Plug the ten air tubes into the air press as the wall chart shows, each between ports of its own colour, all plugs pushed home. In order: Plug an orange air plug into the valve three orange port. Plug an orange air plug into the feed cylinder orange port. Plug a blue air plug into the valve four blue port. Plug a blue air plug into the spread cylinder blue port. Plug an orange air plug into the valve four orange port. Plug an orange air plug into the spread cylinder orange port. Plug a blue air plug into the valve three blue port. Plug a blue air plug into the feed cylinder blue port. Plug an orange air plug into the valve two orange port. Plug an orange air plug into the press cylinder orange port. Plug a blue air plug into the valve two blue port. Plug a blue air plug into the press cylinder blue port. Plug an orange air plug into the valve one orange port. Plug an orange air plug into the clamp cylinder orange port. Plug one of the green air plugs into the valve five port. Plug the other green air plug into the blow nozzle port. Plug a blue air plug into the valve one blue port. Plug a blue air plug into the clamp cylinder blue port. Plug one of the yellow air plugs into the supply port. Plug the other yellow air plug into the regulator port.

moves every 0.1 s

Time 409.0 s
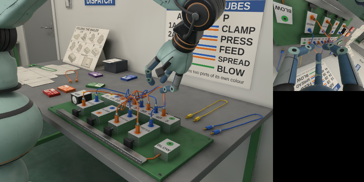C519 R517544415471581550458442570026t500479647i518511647m482511647e461458414

B502511500
B503516500
B503520501
B504524501
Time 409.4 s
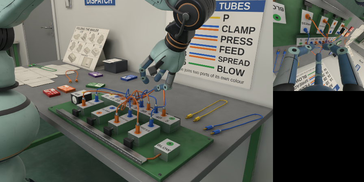C519 R512544420471581550458442570026t500479647i518511647m482511647e457458418

B505528501
B505531501
B506533501
B506534501
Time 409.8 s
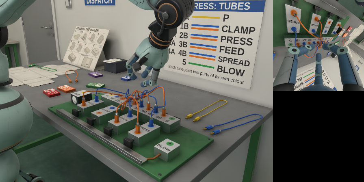C519 R502544429470581550458442570026t500479647i518511647m482511647e447458428

B506535501
B506537501
B506537500
B506536500
